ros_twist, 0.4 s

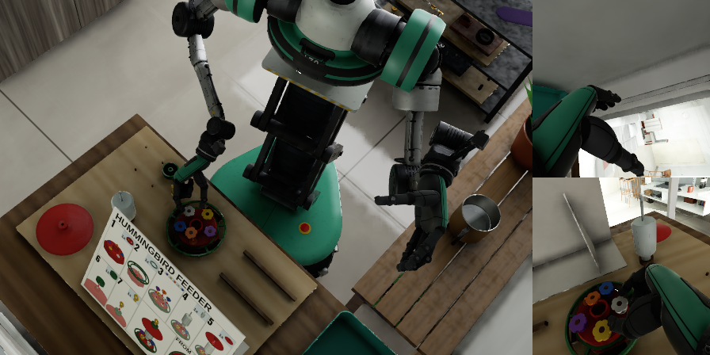R 444 -129 84, 56 49 -67, 63 -78 -4, 22, tips 15 21 124, 15 72 126, 7 43 74, -10 40 64, -21 39 59. L 530 322 673, 83 -55 10, -55 -78 31, 96, tips 15 12 123, 21 -106 124, 4 -106 125, -13 -107 122, -28 -104 102. Base. Camera 1011 224 1628, -43 -13 -89, -47 88 10

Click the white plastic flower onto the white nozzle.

right_twist: {linear: {x: -0.011, y: 0.024, z: -0.025}, angular: {x: 0.05, y: 0.03, z: 0.06}}
right_gripper: {position: 0.022}
right_thumb: {thumb_x: 0.000, thumb_y: 0.000, thumb_z: 0.000}
right_index: {index_x: 0.000, index_y: 0.000, index_z: 0.000}
right_middle: {middle_x: 0.000, middle_y: 0.000, middle_z: 0.000}
right_ring: {ring_x: 0.000, ring_y: 0.000, ring_z: 0.002}
right_little: {little_x: 0.000, little_y: 0.000, little_z: 0.000}
left_twist: {linear: {x: 0.000, y: 0.000, z: 0.000}, angular: {x: 0.00, y: 0.00, z: 0.00}}
left_gripper: {position: 0.096}
left_thumb: {thumb_x: 0.000, thumb_y: 0.000, thumb_z: 0.000}
left_index: {index_x: 0.000, index_y: 0.000, index_z: 0.000}
left_middle: {middle_x: 0.000, middle_y: 0.000, middle_z: 0.000}
left_ring: {ring_x: 0.000, ring_y: 0.000, ring_z: 0.000}
left_little: {little_x: 0.000, little_y: 0.000, little_z: 0.000}
cmd_vel: {linear: {x: 0.000, y: 0.000}, angular: {z: 0.000}}
